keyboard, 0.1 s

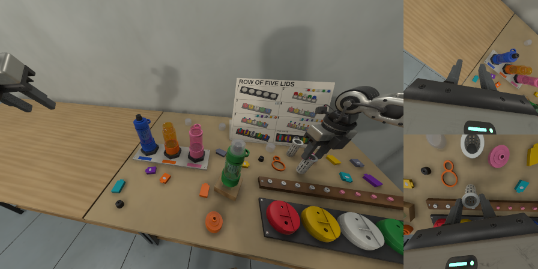R 387 359 313, 0 100 0, 100 0 9, 39. L -403 156 298, -13 87 48, 96 0 27, 39. Base. Head -5 40. Camera 1268, 0 64 77, 100 0 0

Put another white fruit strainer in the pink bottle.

R> a23 r11 w4 x6
